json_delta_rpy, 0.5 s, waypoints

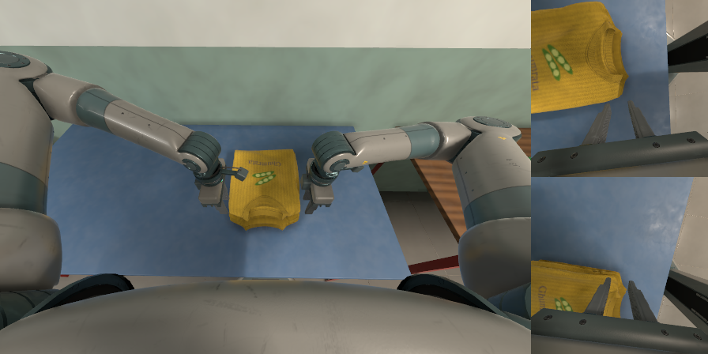R 381 -143 169, 0 0 -100, -100 0 0, 40. L 381 138 168, 0 -1 -100, -100 0 0, 40. Base. Head 0 56. Camera 126 0 713, 56 0 -83, 0 -100 0

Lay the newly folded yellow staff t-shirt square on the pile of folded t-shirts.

{"right": {"position": {"x": -1.9, "y": -5.8, "z": 4.7}, "rotation": {"roll": -0.2, "pitch": 0.1, "yaw": 0.0}}, "left": {"position": {"x": -1.9, "y": 3.6, "z": 5.1}, "rotation": {"roll": 0.2, "pitch": 0.2, "yaw": 0.0}}, "head": {"pan": 0.1, "tilt": 0.0}}
